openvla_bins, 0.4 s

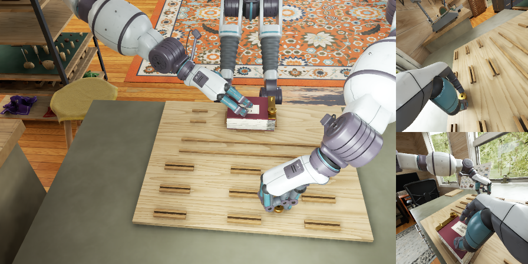R 125 -94 1067, 74 38 55, 33 52 -79, 50, tips 21 23 153, 30 93 154, 6 94 155. L 193 174 861, 6 71 70, 99 -14 6, 8, tips 21 -38 153, 23 -79 155, 9 -54 84. Base. Camera 772, -5 -71 -70

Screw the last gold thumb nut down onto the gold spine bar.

128 128 128 128 128 128 119 128 128 128 128 128 128 128 128 128 128 113 118 128 128 128 0 128 128 128 128 128 128 128 128 125 128 128 128
